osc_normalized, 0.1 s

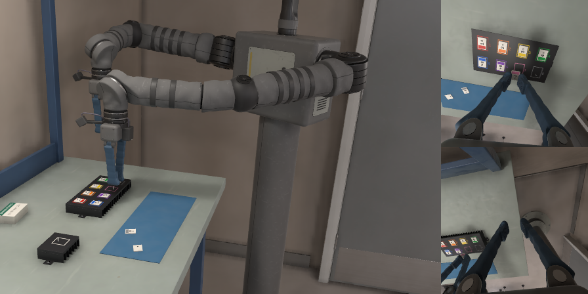R 488 -375 979, 0 0 -100, -87 -49 0, 28. L 624 -131 914, 4 3 -100, -87 -50 -5, 15. Camera 1305 779 1404, -74 -59 -32, -64 77 6

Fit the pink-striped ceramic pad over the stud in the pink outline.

[0.000, 0.000, 0.000, 0.000, 0.000, 0.000, 0.55, 0.002, -0.009, -0.012, 0.000, 0.000, 0.000, 0.84]
